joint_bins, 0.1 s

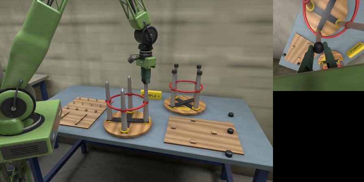R joints -14 26 128 0 26 -6, 631 137 254, 0 0 -100, -33 94 0, 29. Torso joints 655. Base. Camera 361 -764 584, 22 90 -37, 97 -24 -2

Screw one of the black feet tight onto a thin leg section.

128 128 128 128 128 159 1 128 128 128 128
